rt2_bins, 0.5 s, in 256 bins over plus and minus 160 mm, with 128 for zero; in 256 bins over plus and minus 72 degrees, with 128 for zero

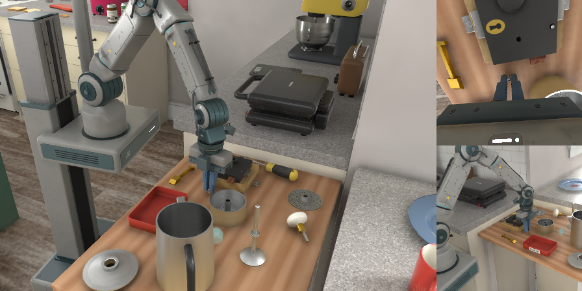R 499 -213 865, -1 0 -100, 96 -27 -1, 8. Base. Camera 737 -1060 1493, -22 84 -49, 96 26 3

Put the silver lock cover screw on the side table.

0 127 128 127 128 128 129 210 128 128 128
